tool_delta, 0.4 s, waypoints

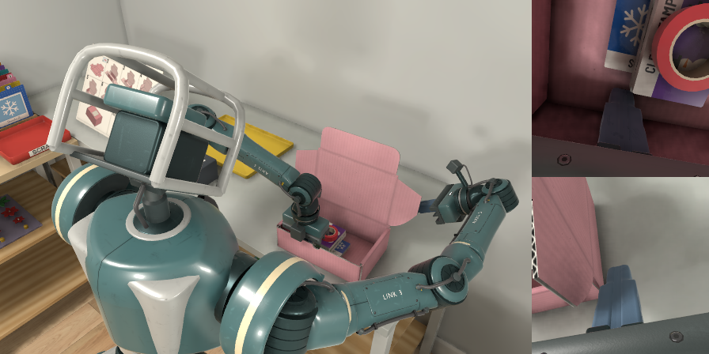R 356 754 869, -65 58 50, 62 2 79, 0. L 86 866 842, 4 100 5, 80 0 -61, 0. Base. Camera 882, -1 60 80, 100 2 0

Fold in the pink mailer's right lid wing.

R500465500497500502501 L499500509 B500500500
